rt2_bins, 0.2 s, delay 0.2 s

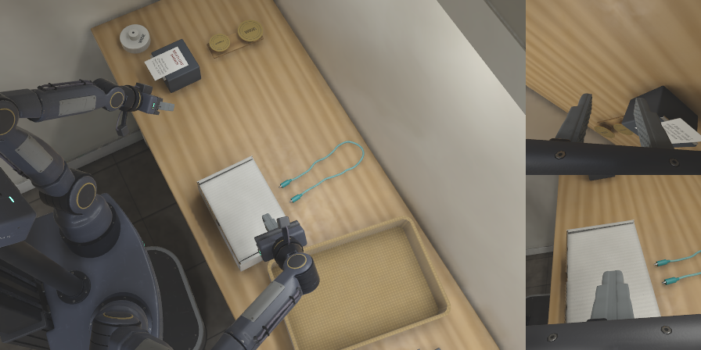R 499 -72 230, -1 79 -62, 100 1 0, 0. L 367 376 150, 58 11 -81, -59 74 -32, 45. Base. Camera 305 -428 1571, 16 33 -93, 92 -38 2

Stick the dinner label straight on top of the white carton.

0 128 128 128 128 128 128 255 128 144 129 160 127 103 151 128 128 128
